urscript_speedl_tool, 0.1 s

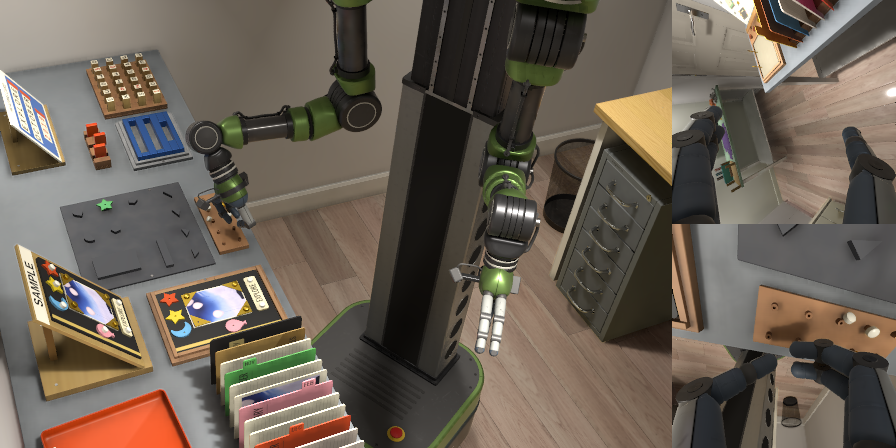R -124 1396 1496, 12 99 10, -68 0 74, 12, tips 0 -15 130, 12 14 130, -12 14 130. L 352 1194 998, -16 65 -74, 13 76 64, 126, tips 0 75 145, 12 -74 147, -12 -74 147. Base. Camera 1434, 5 68 73, 100 -8 0

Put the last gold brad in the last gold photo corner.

speedl(in_tool([-0.012, 0.103, 0.005, 0.32, -0.15, 1.33]), a=5) # right
rq_move(231) # right
set_thumb([0.000, 0.000, 0.000]) # right
set_index([0.000, 0.000, 0.000]) # right
set_middle([0.000, 0.000, 0.000]) # right
speedl(in_tool([0.000, 0.000, 0.000, 0.00, 0.00, 0.00]), a=5) # left
rq_move(0) # left
set_thumb([0.000, 0.000, 0.000]) # left
set_index([0.000, 0.000, 0.000]) # left
set_middle([0.000, 0.000, 0.000]) # left
set_base([0.000, 0.000, 0.00])
